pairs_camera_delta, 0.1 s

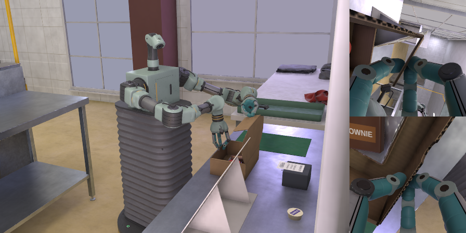R 246 162 1930, 15 95 26, -88 1 48, 0, tips 0 -10 146, 5 3 146, -5 4 146. L 387 -2 1856, -12 53 -84, 59 -64 -49, 1, tips 0 8 146, 6 -9 146, -6 1 145. Base. Camera 846, -3 -95 -32

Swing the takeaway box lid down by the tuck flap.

R: position x=+10 y=-5 z=+14 rotation rx=-0.3 ry=+4.5 rz=+1.3 grip=+32 thumb thumb_x=+0 thumb_y=+25 thumb_z=-17 index index_x=-30 index_y=-18 index_z=-29 middle middle_x=+30 middle_y=-18 middle_z=-28 | L: position x=+9 y=+4 z=+4 rotation rx=+1.2 ry=+4.2 rz=+1.7 grip=+8 thumb thumb_x=+0 thumb_y=-17 thumb_z=-10 index index_x=-16 index_y=+16 index_z=-14 middle middle_x=+21 middle_y=+8 middle_z=-15 | base forward=+0 left=+0 turn_left=+0.0
